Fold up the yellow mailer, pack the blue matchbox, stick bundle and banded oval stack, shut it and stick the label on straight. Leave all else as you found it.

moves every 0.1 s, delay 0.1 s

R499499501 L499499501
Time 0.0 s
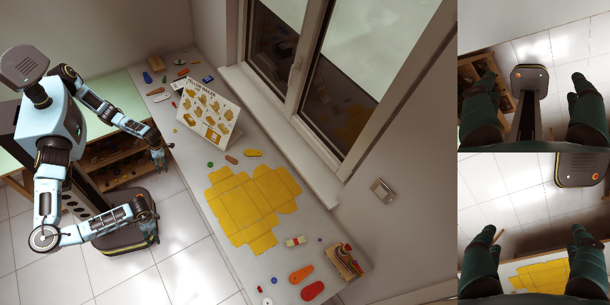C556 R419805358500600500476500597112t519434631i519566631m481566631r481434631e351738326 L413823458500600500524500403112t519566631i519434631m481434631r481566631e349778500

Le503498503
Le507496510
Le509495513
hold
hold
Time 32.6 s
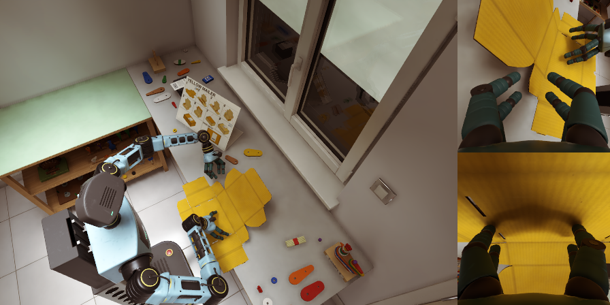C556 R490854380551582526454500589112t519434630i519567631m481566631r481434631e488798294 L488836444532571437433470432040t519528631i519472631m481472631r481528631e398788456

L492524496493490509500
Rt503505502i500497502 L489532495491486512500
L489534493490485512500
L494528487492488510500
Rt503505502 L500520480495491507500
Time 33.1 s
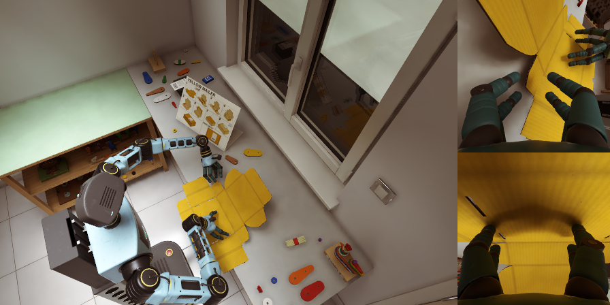C556 R490854380551582526454500589112t519434631i519566631m481566631r481434631e488798294 L485845442532568435448455427040t519528631i519472631m481472631r481528631e396792454

L503508475499493507500
Ri500497501 L501498474503493508500e493495506
L498488478506491511500
Rt503506502 L494484481507489514500
L493483483506487516500
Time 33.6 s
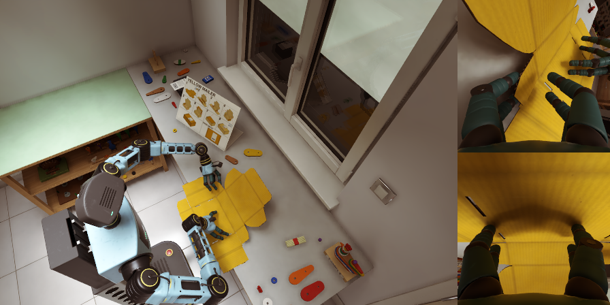C556 R490854380551582526454500589112t519434631i519566631m481566631r481434631e488798294 L484849433532572439465449421040t519528631i519472631m481471631r481528631e393792455

Ri500497501 L494485484506486516500
L496489484505485515500m500502499
L498492484504484514500
L500494484503483514500m500503499
L501494484503483514500
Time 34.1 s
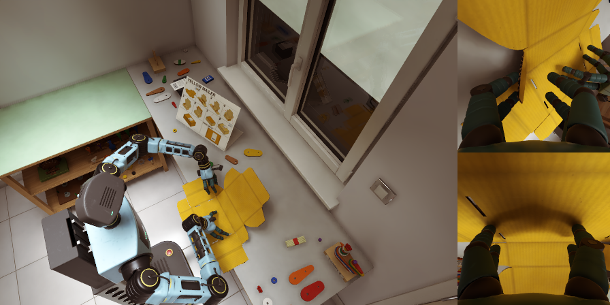C556 R490854380551582526454500589112t519434631i519567631m481566631r481434631e488798294 L482843426526584453496452412041t519528631i519472631m481471631r481528631e392787458

Ri500496501 L501495483504483514500
L502495481505483513500
L506497475507483513500m500503500
L510500469509484512500
Rt503506503 L517505466511488511500m500502500
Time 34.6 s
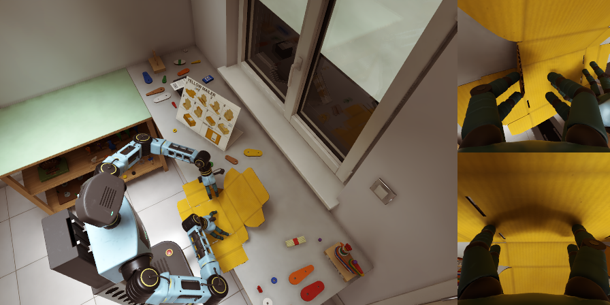C556 R490854380551582526455500589112t519434631i519566631m481566631r481434631e488798295 L482841418518592465529461413041t519528631i519471631m481472631r481528631e399785457

L523511467511492509500i500502500m500499500
L528519473509495506500
Rt503507502i500496502 L529524480506498504500i500503500
L520519488
L509508496
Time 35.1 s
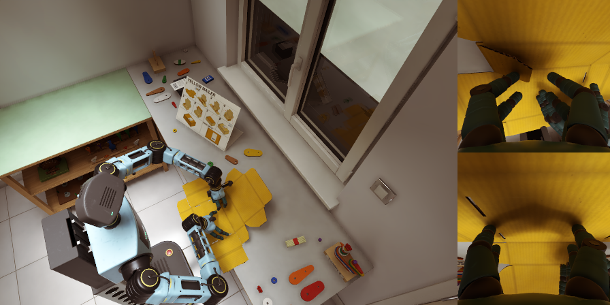C556 R490854380552582526455500589112t519434632i519566631m481566631r481434631e488798295 L492847405509598480544478413041t519528631i519471631m481473631r481528631e417786445

L495493505502500499500i500502500
Ri500495502 L486481512502500500500
L481473514503500501500
L480470513503500502500
Ri500494502 L481468510503500502500i500499500
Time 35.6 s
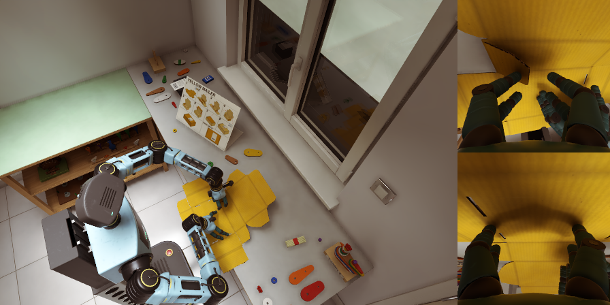C556 R490854380551582526455500589112t519434631i519567631m481566631r481434631e488798295 L491844407509598484544481412039t519528631i519473631m481472631r481528631e416784447

L483468508503500502500
Rt503506502 L488477505
Ri500494503 Li500499500
hold
hold
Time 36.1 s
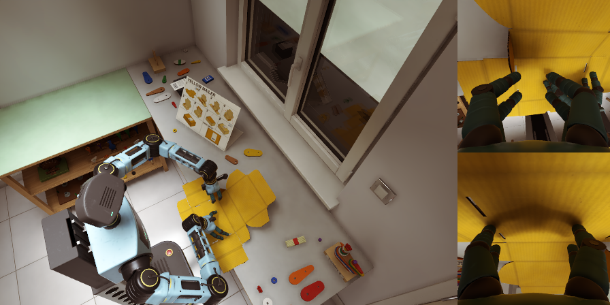C556 R490854380551582526455500589112t519434631i519567631m481566631r481434631e488798295 L484833411507599488545486412040t519528631i519473631m481472631r481528631e412779452

L500500500500500501500
hold
hold
R499509499498501504500 L488504495500488499500
R500510499496501509500 L476509490499475497500
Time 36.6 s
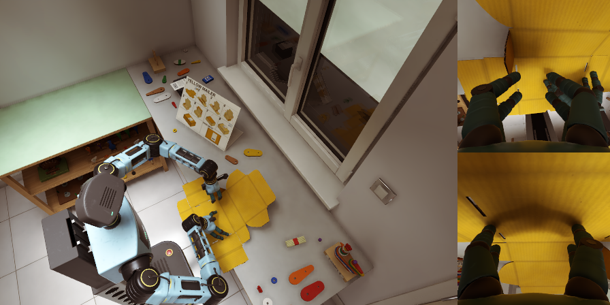C556 R490854380551582526454500589112t519434631i519567631m481566631r481434631e488798295 L484832411506599488545486412040t519528631i519472631m481472631r481528631e412779452

R500511500494500512500t503506501 L466512487498466495500
R500511500494500513500i500493502 L464512487498464495500
R500512499494500513500 L464512486498464496500
R500512499493501512500 L465513486498464496500
R499512498493501512500t503507503 L465513486498464496500
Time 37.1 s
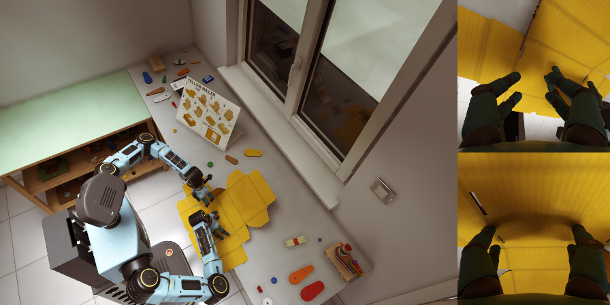C556 R491855380537591520454499589112t518434630i519566631m481566631r481434631e489797296 L471837406518598492579480442040t519528631i519472631m481472631r481528631e400784457

R499512498494501512500 L465513486498464496500
R499513498494500512500 L465512486498464496500
R499513498494500512500 L466512485498464496500
R499514498494501512500i500492503 L466513485499464496500
R498514498494501513500 L466513485499464496500
